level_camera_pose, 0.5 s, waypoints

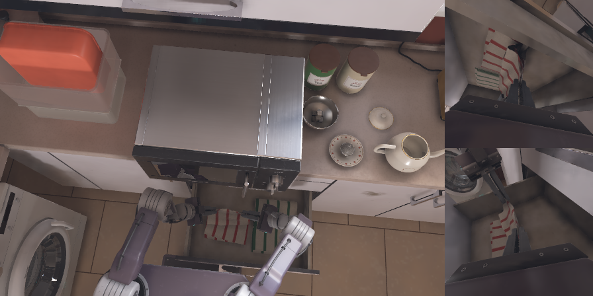R 96 1613 245, -73 64 25, 31 -2 95, 5. L -46 1611 260, 64 76 15, -16 -6 99, 6. Camera 2122, 0 95 32, 100 0 0
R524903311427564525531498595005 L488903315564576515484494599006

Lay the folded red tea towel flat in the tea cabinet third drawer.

R525913319435571528516476596000 L489913323547586522501474597000
